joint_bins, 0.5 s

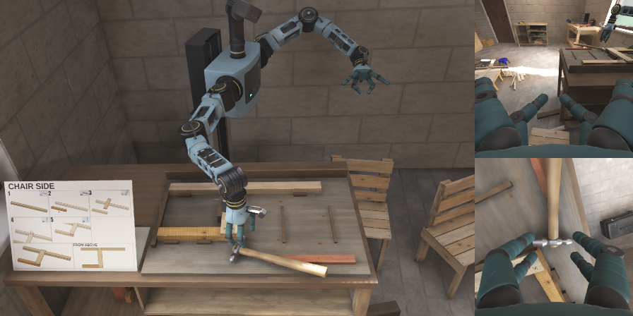R joints 100 92 -92 56 88 -93 55, 335 -713 115, 9 0 -100, -2 -100 0, 55, tips 18 -36 131, 19 35 131, -19 35 131, -19 -36 131. L joints 125 49 -146 88 -151 -49 -22, 574 144 217, 28 -93 -24, -96 -29 0, 112, tips 19 91 116, 19 -91 117, -19 -17 132, -19 17 131. Torso joints 611. Base. Camera 690 -1490 1083, -33 72 -61, 93 37 -6

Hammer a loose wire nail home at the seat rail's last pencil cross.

106 119 111 119 152 161 129 125 128 128 128 128 128 128 128 128 128 128 128 128 128 128 128 128 128 128 128 255 128 128 128 128 128 128 128 128 128 128 128 128 128 128 128 128
